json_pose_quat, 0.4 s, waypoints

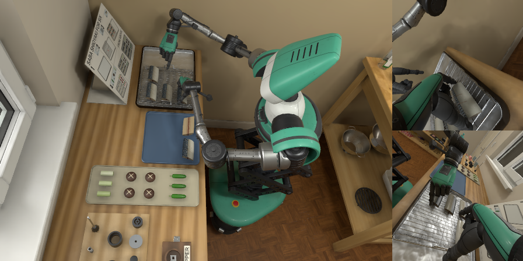R 529 -384 116, 0 -1 -100, 25 97 -1, 71, tips 15 -12 123, 16 103 125, 6 44 75, -10 40 66, -22 39 60. L 464 -235 33, 35 -10 -93, 26 97 0, 70, tips 16 11 123, 16 -105 124, 6 -44 68, -10 -42 59, -23 -41 54. Base. Camera 559 724 1191, -12 -53 -84, -99 3 12
{"right": {"position": [0.529, -0.384, 0.116], "rotation": [0.003, 0.127, 0.992, -0.004], "gripper": 0.071, "thumb": [0.015, -0.012, 0.123], "index": [0.016, 0.103, 0.125], "middle": [0.006, 0.044, 0.075], "ring": [-0.010, 0.040, 0.066], "little": [-0.022, 0.039, 0.060]}, "left": {"position": [0.464, -0.235, 0.033], "rotation": [0.185, 0.127, 0.974, -0.026], "gripper": 0.070, "thumb": [0.016, 0.011, 0.123], "index": [0.016, -0.105, 0.124], "middle": [0.006, -0.044, 0.068], "ring": [-0.010, -0.042, 0.059], "little": [-0.023, -0.041, 0.054]}, "base": [0.000, 0.000, 0.000]}

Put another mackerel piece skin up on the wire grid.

{"right": {"position": [0.529, -0.383, 0.116], "gripper": 0.072, "index": [0.015, 0.106, 0.123], "middle": [0.006, 0.044, 0.074]}, "left": {"position": [0.454, -0.215, 0.083], "rotation": [0.190, 0.127, 0.973, -0.029], "gripper": 0.072, "thumb": [0.016, 0.012, 0.123], "index": [0.016, -0.106, 0.124], "middle": [0.006, -0.043, 0.074], "ring": [-0.010, -0.040, 0.066], "little": [-0.021, -0.040, 0.060]}}
